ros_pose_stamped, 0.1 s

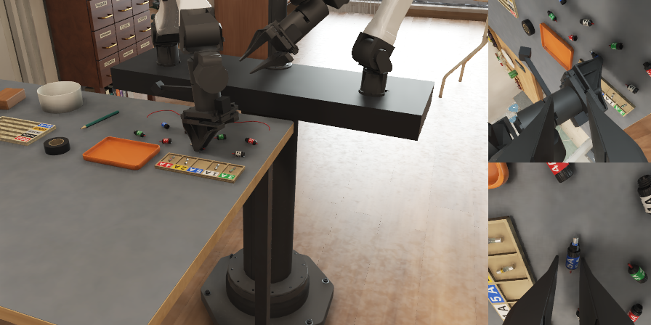R 415 3 815, 4 14 -99, -98 18 -1, 22. L 283 62 966, 60 -55 -58, -19 61 -77, 34. Camera 1266 514 1311, -79 -38 -48, -42 91 -1
right_pose: {position: {x: 0.4154, y: 0.0025, z: 0.8146}, orientation: {x: -0.640, y: 0.765, z: 0.040, w: 0.057}}
right_gripper: {position: 0.0222}
left_pose: {position: {x: 0.2827, y: 0.0624, z: 0.9663}, orientation: {x: -0.223, y: 0.861, z: -0.383, w: 0.250}}
left_gripper: {position: 0.0335}

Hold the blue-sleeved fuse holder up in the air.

right_pose: {position: {x: 0.4156, y: 0.0025, z: 0.8142}, orientation: {x: -0.640, y: 0.765, z: 0.040, w: 0.058}}
right_gripper: {position: 0.0009}
left_pose: {position: {x: 0.2825, y: 0.0625, z: 0.9661}, orientation: {x: -0.222, y: 0.861, z: -0.383, w: 0.250}}
